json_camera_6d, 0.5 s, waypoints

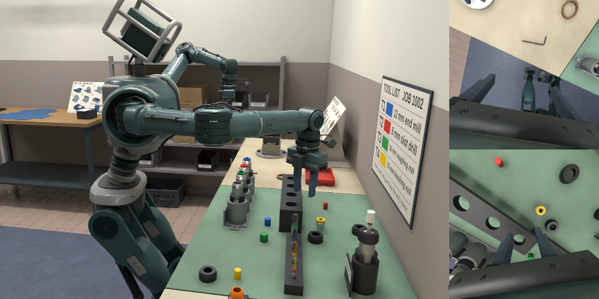R 232 117 1042, -1 96 28, 63 22 -74, 42. L 17 -136 1511, 0 96 27, 3 27 -96, 110. Base. Camera 512, 0 -96 -27
{"right": {"position": [0.232, 0.117, 1.042], "rotation": [0.773, -0.171, 0.610, 0.634, 0.220, -0.742], "gripper": 0.042}, "left": {"position": [0.017, -0.136, 1.511], "rotation": [1.000, -0.008, 0.025, 0.026, 0.273, -0.962], "gripper": 0.110}, "base": [0.000, 0.000, 0.000]}

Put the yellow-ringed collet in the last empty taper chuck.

{"right": {"position": [0.280, 0.178, 1.033], "rotation": [0.770, -0.174, 0.614, 0.638, 0.211, -0.740], "gripper": 0.042}, "left": {"position": [0.017, -0.135, 1.512], "rotation": [1.000, -0.006, 0.025, 0.026, 0.272, -0.962], "gripper": 0.110}, "base": [0.000, 0.001, 0.001]}
